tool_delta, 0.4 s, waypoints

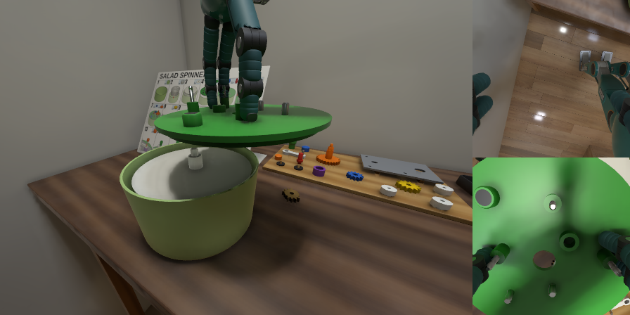R -9 15 216, 0 100 -1, -34 0 94, 103, tips 0 -62 146, 12 52 148, -12 65 146. L -376 -86 130, 0 100 1, 97 1 -25, 112, tips 0 65 146, 12 -64 147, -12 -64 147. Base. Head 14 24. Camera 216, 0 41 91, 100 0 0

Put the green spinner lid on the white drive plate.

R560534523499500500485t500513501i500499500m500479502 L500500500500500500500t500501500i500500500m500500500
